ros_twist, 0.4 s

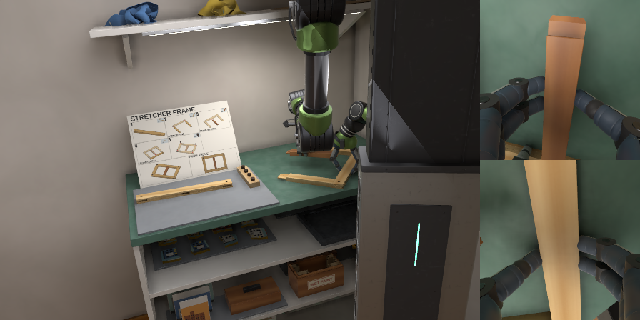R 464 130 20, -2 -7 -100, -27 -96 7, 32, tips 0 -25 145, 12 24 146, -12 24 146. L 544 296 63, -8 2 -100, 99 -14 -8, 24, tips 0 21 144, 12 -21 146, -12 -20 146. Base. Camera -980 188 662, 90 22 -38, 21 -97 -9

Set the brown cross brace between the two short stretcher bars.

right_twist: {linear: {x: 0.000, y: -0.001, z: 0.000}, angular: {x: 0.00, y: 0.00, z: 0.00}}
right_gripper: {position: 0.017}
right_thumb: {thumb_x: 0.000, thumb_y: 0.000, thumb_z: 0.000}
right_index: {index_x: 0.000, index_y: 0.000, index_z: 0.000}
right_middle: {middle_x: 0.000, middle_y: 0.000, middle_z: 0.000}
left_twist: {linear: {x: -0.001, y: -0.016, z: -0.075}, angular: {x: -0.02, y: 0.01, z: -0.11}}
left_gripper: {position: 0.009}
left_thumb: {thumb_x: 0.000, thumb_y: 0.000, thumb_z: 0.000}
left_index: {index_x: 0.000, index_y: 0.000, index_z: 0.000}
left_middle: {middle_x: 0.000, middle_y: 0.000, middle_z: 0.000}
cmd_vel: {linear: {x: 0.000, y: 0.000}, angular: {z: 0.000}}
